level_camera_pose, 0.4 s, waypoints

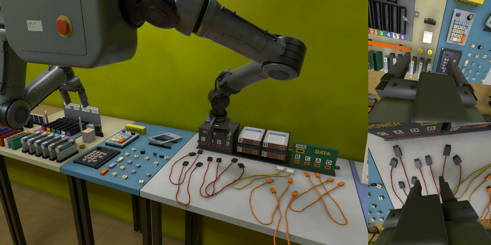R 143 489 1002, 5 98 17, 95 0 -30, 47. L -488 369 1177, 10 97 24, 91 0 -40, 94. Base. Camera 593, 0 36 93, 100 -1 0
R536622501505598517595500470047 L378592544510597524591500460094 B500500500

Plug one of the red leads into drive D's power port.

R539631509503599514597500476030 L378592544511597523591500459094
